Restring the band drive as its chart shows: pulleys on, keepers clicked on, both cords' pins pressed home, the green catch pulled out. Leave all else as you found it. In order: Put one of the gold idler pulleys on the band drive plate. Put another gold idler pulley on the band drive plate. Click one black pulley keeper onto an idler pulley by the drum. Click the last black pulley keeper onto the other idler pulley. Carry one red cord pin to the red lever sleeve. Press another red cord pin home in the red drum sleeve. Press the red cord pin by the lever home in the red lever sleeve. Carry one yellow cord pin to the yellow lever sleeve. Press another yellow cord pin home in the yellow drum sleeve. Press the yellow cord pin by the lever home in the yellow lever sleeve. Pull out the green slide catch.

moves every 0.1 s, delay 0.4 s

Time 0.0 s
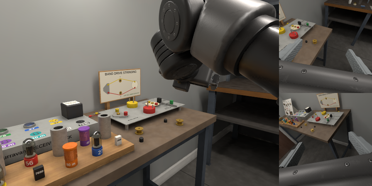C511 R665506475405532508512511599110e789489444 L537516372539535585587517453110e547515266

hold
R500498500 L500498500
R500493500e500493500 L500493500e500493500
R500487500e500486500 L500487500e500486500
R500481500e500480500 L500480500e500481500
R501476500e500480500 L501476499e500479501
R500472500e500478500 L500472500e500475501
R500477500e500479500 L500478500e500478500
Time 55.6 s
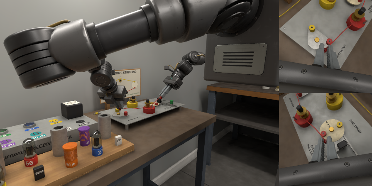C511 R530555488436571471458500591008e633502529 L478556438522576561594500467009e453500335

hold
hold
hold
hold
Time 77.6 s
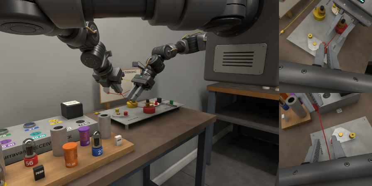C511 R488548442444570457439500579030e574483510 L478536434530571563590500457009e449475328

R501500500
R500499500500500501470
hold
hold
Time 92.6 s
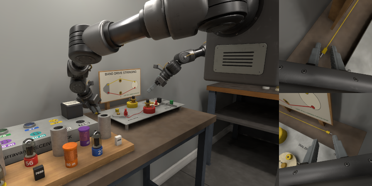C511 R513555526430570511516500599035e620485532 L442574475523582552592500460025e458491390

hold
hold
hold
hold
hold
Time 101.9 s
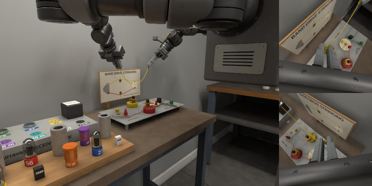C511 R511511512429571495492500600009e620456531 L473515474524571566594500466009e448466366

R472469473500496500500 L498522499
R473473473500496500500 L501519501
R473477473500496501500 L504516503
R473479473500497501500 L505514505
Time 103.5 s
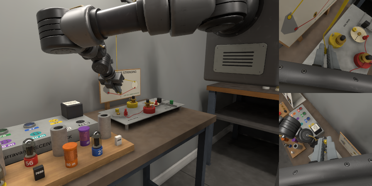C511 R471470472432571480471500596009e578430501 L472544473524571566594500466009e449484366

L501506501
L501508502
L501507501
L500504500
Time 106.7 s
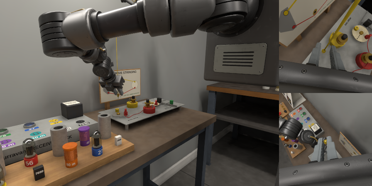C511 R471470472432571480472500596009e578430502 L473548474524571566594500466024e450486367

hold
hold
hold
hold
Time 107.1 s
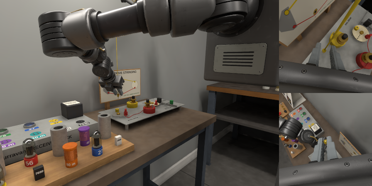C511 R471470472432571480472500596009e578430502 L472548473524571566594500466024e450486366

hold
R507503507 L498500498
R515507514e516502515 L496500496
R525513523 L494500493e498495492
R532517530 L493500491
R535522532 L491500490
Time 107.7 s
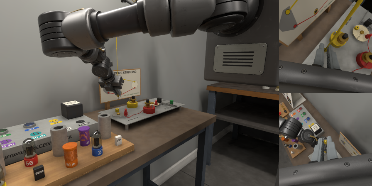C511 R471470472432571480472500596009e578430502 L472548473524571566594500466009e450486366

R534526532 L490501489
R532531529 L490501489
R529535528 L490501489
R526538525 L490501490
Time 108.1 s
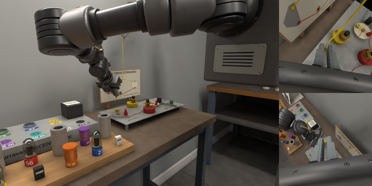C511 R480476481432571480472500596009e587433511 L469548471524571567594500466009e449484363

R524541523 L491502491
R521545520 L491503492
R518547517e520527512 L492503493
R515549514 L493504493
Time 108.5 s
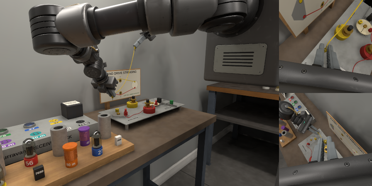C511 R493487492432571480472500596009e602442523 L465548467524571566594500466009e448484359

R513549512 L495505494
R511551510 L495505495
R509551509 L495505496
R507547507 L496506496
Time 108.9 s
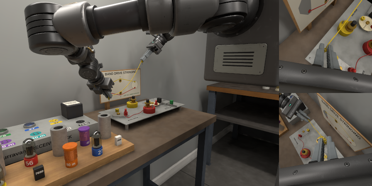C511 R503505502432571480472500596009e611455529 L461549463524571566594500466009e448484356

R506544505 L497507496
R504537503 L498506497
R502531503 L498506498
R502528502e498515498 L499506499
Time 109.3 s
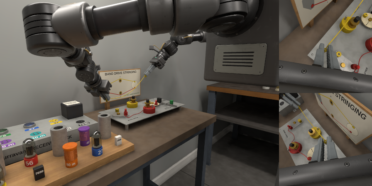C511 R508529507432571480471500596009e616468532 L459552460524571566594500466009e448485354

R501528501e498514498 L499507499
R500524500e498514498 L499506499
R500521500e498513498 L499506499
R500510500
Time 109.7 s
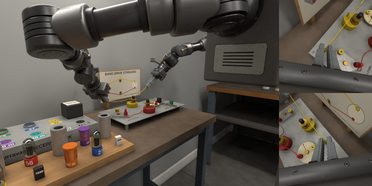C511 R510544509432571480472500596009e617479531 L458554459524571566594500466009e448486353

R501503499 L501501499
R505500495 L505500496
R509499491 L508500492
R511499489 L510499490
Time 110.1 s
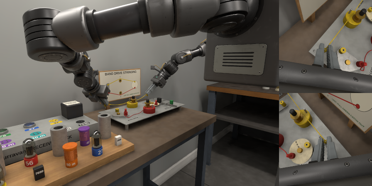C511 R510557509432571480472500596009e615485531 L457557459524571566594500466009e448488353

R511498488 L511499489
R510498488 L511498490
R510498488 L511497490
R509497489 L510497491
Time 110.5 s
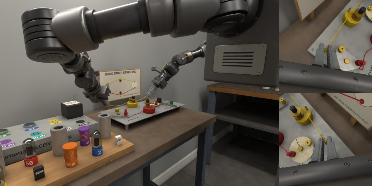C511 R512558507432571480472500596009e617485531 L459558457524571566594500466009e448488352

R508496489 L510497493500500500500
R506496490 L509496494
R505496491 L508496495
R503497495 L504497497
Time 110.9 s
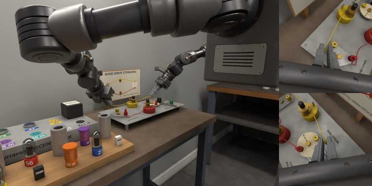C511 R517557502432571480472500596009e620486531 L463557453524571566594500466009e449488347

L501499499
hold
hold
hold
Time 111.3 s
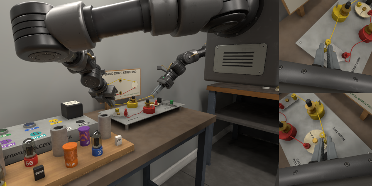C511 R519555498432571480472500596009e622485532 L467555450524571566594500466009e449488344

hold
hold
hold
hold
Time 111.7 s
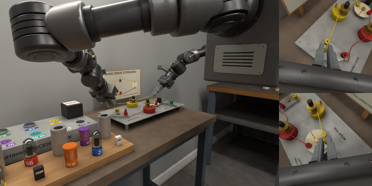C511 R520555498432571480472500596009e622485532 L467555450524571566594500466009e449487343

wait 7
R496500497 L503500505
R491500495 L506500510
R487500493 L508500515
R485500492 L509500516
R488502493 L508501514
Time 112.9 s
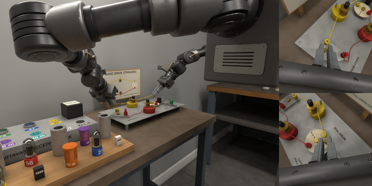C511 R520555498432571480472500596009e622485532 L467555450524571566594500466009e449487344

R492503495 L505502509
R496501497 L503502504
hold
R500500500
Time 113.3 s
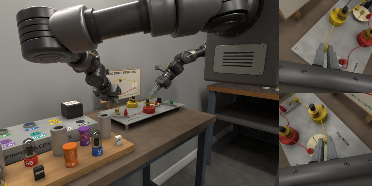C511 R515555495432571480472500596009e617486531 L471555455524571566594500466009e449489349

hold
hold
hold
R500503500 L500503500
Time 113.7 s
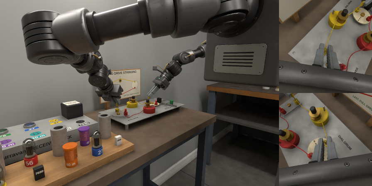C511 R512556493432571480472500596009e614486530 L472556458524571566594500466009e449489352

R500506500 L500506500
R500507500 L500508500
R500507500 L500507500
hold
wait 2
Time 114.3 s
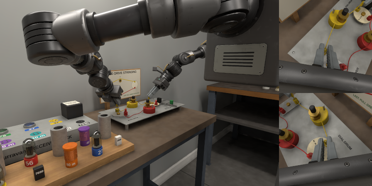C511 R512557494432571480472500596009e614487530 L472557458524571566594500466009e449490352

R500506500 L500507501
R500510501e498502499 L499511501
R499513501 L499513501
R499515502 L499514502
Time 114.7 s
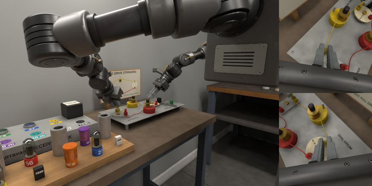C511 R512559494432571480472500596009e614489530 L472558458524571567594500466009e449491352

R499512502 L499513502
hold
hold
R500506501 L499506501
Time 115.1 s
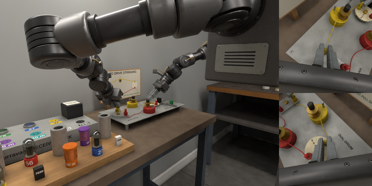C511 R512560493431570480471500596009e614489529 L472560458524570567594500466009e449492352

R501501501500500498510 L500501500498500500510
R501499500500500498500 L500499499
hold
hold
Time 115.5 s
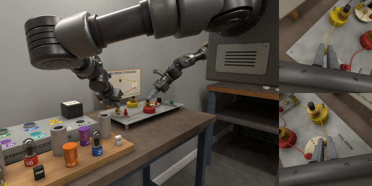C511 R512560493431569480472499596009e614490529 L472560458524570568594501466009e450493352

R501498499 L501498499
R505492501 L499494498e498491499
R511485501500498499512 L498487496500500500540e498489496
R524483498501492499500 L498477493500500500540e497485491
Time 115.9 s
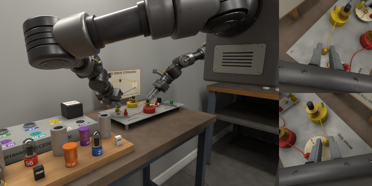C511 R512560494432571480472500596019e614489530 L472560458524571567594500466019e449492352

R535484494501486498500 L498469491500500500540e497483488
R542491492501484497500 L498463491501500500540e497480486
R541496491502483497500 L497460492501500500540e498479486
R541501491502482497500 L497463492500500500528
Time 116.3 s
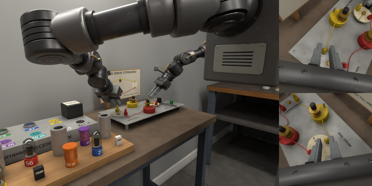C511 R515556494433571478469500595024e616486530 L471556456524571567594500466019e449489351

R539500491501482497500 L497466494
R533501493501485497500 L499475495501500500500
R525500495501489498500 L499483497501500500500
R513500497500494499500 L500492498
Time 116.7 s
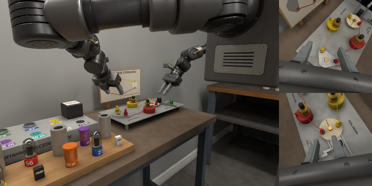C511 R531552491441574467450499587031e627480533 L470542453524570568594501467063e448481345

hold
hold
hold
R497506497
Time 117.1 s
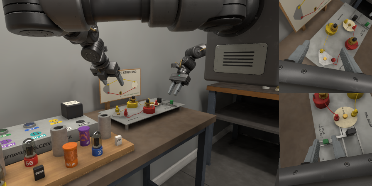C511 R546552488452576457432499573031e634477534 L470530451523569568594501467077e447476342

R495512495
R494516495
R495517496
R497515497
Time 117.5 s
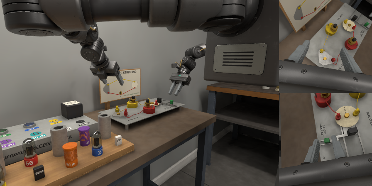C511 R546552487453576456431500573031e635476534 L469530451524569568594501467077e447475341

R498512498
R499507499
hold
hold
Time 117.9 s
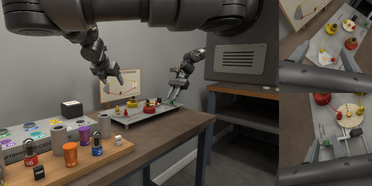C511 R543559485453576456431500573031e631481533 L469530451524569568594501467077e447475341

R500500500500500500469
hold
hold
hold
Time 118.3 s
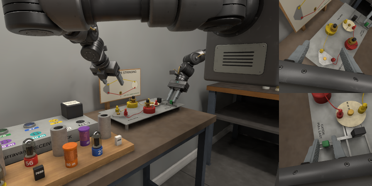C511 R543562485453576456432500573031e630483533 L470530451524569568594501467077e447475341

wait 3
R504500496
R509500491e505496501
R512500488e507497501
R511500490500499500500e505501500
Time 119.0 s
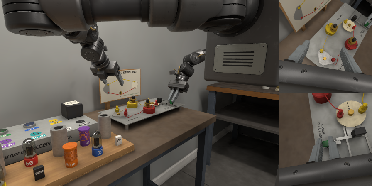C511 R543562485453576456431500573015e630483533 L470530451524569568594501467077e447475341

R507499493
hold
hold
hold
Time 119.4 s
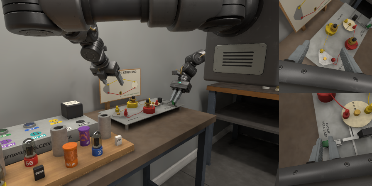C511 R546562481453576456432500573015e632482533 L469530451524569568594501467077e447475341

hold
R501499499500499500516
hold
hold
